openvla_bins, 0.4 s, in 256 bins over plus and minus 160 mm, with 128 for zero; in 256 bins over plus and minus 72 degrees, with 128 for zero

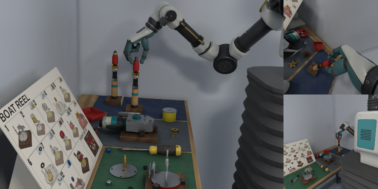R -21 -138 1432, -4 95 31, -99 -1 -12, 25, tips 15 27 124, 24 66 125, 6 67 125, -10 40 66, -21 39 59. Base. Camera 1334, 4 -95 -31

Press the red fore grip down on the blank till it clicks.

128 132 130 128 128 128 13 129 131 127 128 128 127 128 128 127 128 128 128 128 128 128 128 128 128
